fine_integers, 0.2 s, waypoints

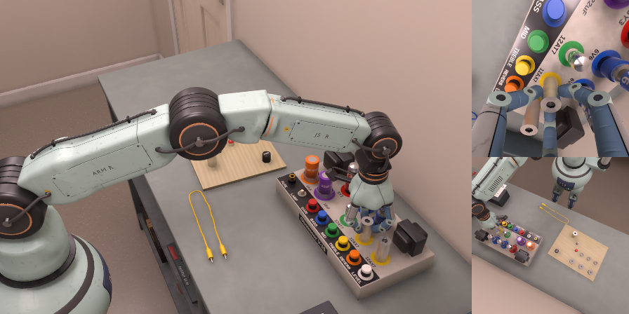R 649 -246 104, 4 -3 -100, 100 1 4, 25, tips 0 -21 146, 19 10 146, -17 9 146. Base. Camera 84 -777 951, 32 68 -66, 89 -46 -4
64860,-24600,10358,21752,21990,31,2493,0,-2056,14607,1867,1002,14600,-1737,921,14573,0,0,0

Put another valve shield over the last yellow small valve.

64868,-24613,10237,21603,22063,136,3187,0,-2348,14602,2112,1145,14591,-2025,1081,14564,-32,22,0
